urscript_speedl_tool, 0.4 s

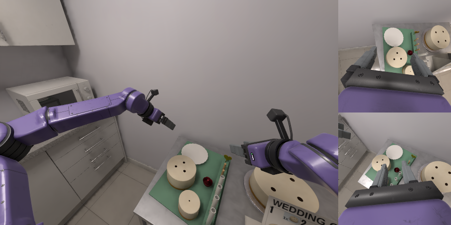R 233 295 282, -8 63 77, 98 -7 17, 40. L -22 337 480, 53 75 39, 69 -12 -71, 94. Base. Camera 720, 0 50 86, 100 0 0

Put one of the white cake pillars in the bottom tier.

speedl(in_tool([-0.099, -0.015, 0.166, -0.28, -0.41, 0.44]), a=5) # right
rq_move(147) # right
speedl(in_tool([0.013, 0.023, 0.174, 0.29, -0.19, -0.18]), a=5) # left
rq_move(0) # left
set_base([0.000, 0.000, 0.000])
